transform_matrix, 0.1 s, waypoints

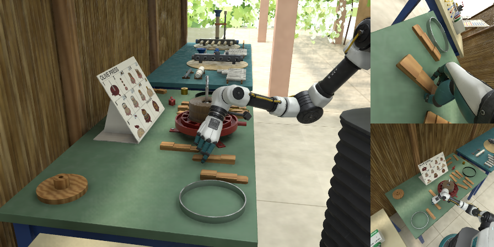R 518 -331 15, 31 -14 -94, 42 91 0, 26, tips 15 18 124, 15 74 125, 6 43 74, -10 40 66, -22 39 60. Base. Camera 855 709 560, -23 -90 -36, -97 25 0
matrix: -0.853 0.423 0.307 0.518 0.398 0.906 -0.143 -0.331 -0.339 0.000 -0.941 0.015; gripper: 0.026; thumb: 0.015 0.018 0.124; index: 0.015 0.074 0.125; middle: 0.006 0.043 0.074; ring: -0.010 0.040 0.066; little: -0.022 0.039 0.060
base: 0.000 0.000 0.000

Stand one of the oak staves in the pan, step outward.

matrix: -0.847 0.437 0.303 0.518 0.413 0.899 -0.143 -0.331 -0.335 0.004 -0.942 0.015; gripper: 0.017; thumb: 0.015 0.024 0.124; index: 0.015 0.069 0.125; little: -0.021 0.039 0.059
